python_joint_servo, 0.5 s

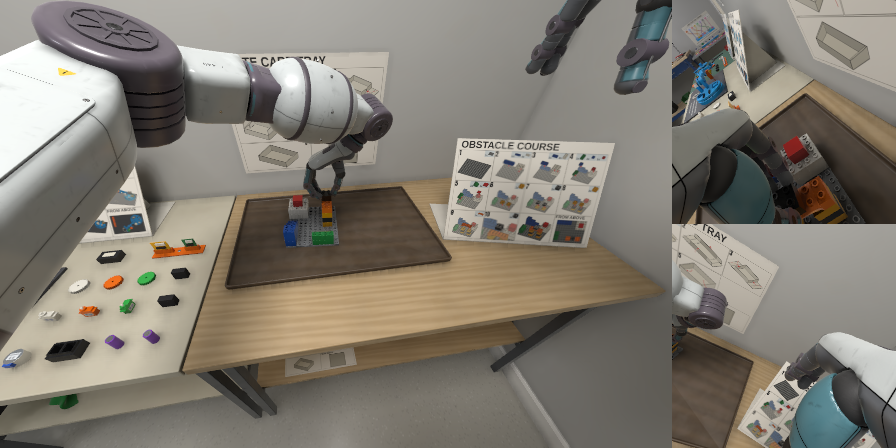R joints 134 63 -54 119 -94 106 -129, 600 -296 468, 0 0 -100, 100 0 0, 119, tips 21 -14 152, 30 130 154, 6 130 155. L joints 137 10 -116 71 93 -105 149, 843 54 118, 1 0 -100, 7 -100 0, 26, tips 21 -34 153, 30 -80 155, 5 -80 155. Torso joints 347. Base. Head 2 41. Camera 245 2 505, 75 2 -66, 3 -100 0
right.servo_j([2.339, 1.105, -0.950, 2.069, -1.649, 1.848, -2.251])
right.gripper.move(0.119)
right.move_thumb(0.021, -0.014, 0.152)
right.move_index(0.030, 0.130, 0.154)
right.move_middle(0.006, 0.130, 0.155)
left.servo_j([2.400, 0.177, -2.031, 1.244, 1.617, -1.830, 2.597])
left.gripper.move(0.026)
left.move_thumb(0.021, -0.034, 0.153)
left.move_index(0.030, -0.080, 0.155)
left.move_middle(0.005, -0.080, 0.155)
torso.move(0.347)
base.move(0.000, 0.000, 0.000)
head.move(0.032, 0.720)

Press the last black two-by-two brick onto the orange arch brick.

right.servo_j([2.337, 1.103, -0.952, 2.066, -1.651, 1.847, -2.252])
left.servo_j([2.382, 0.178, -2.033, 1.244, 1.605, -1.820, 2.604])
left.gripper.move(0.010)
left.move_thumb(0.024, -0.060, 0.146)
left.move_index(0.029, -0.062, 0.149)
left.move_middle(0.006, -0.070, 0.151)
